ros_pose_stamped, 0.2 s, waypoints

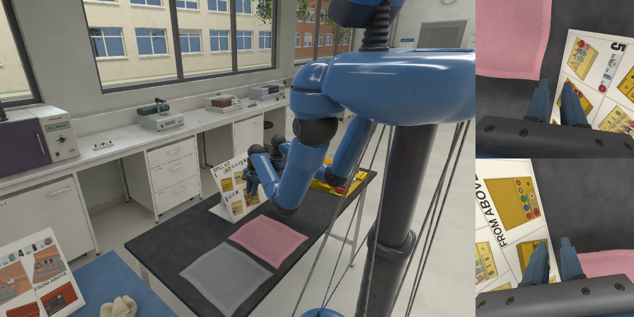R 503 -196 163, 14 -1 -99, -99 0 -14, 22. L 503 -16 161, 14 0 -99, 99 0 14, 22. Base. Camera -238 860 832, 63 -67 -39, -74 -68 -3
right_pose: {position: {x: 0.5033, y: -0.1959, z: 0.1627}, orientation: {x: -0.707, y: 0.704, z: -0.050, w: 0.046}}
right_gripper: {position: 0.0217}
left_pose: {position: {x: 0.5026, y: -0.0162, z: 0.1615}, orientation: {x: 0.704, y: 0.707, z: 0.050, w: 0.051}}
left_gripper: {position: 0.0215}
base: {forward: 0.0000, left: 0.0000, turn_left: 0.000}

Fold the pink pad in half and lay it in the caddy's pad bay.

right_pose: {position: {x: 0.5027, y: -0.1980, z: 0.1618}, orientation: {x: -0.707, y: 0.704, z: -0.044, w: 0.045}}
left_pose: {position: {x: 0.5028, y: -0.0182, z: 0.1608}, orientation: {x: 0.704, y: 0.707, z: 0.045, w: 0.048}}
base: {forward: 0.0000, left: 0.0575, turn_left: 0.000}
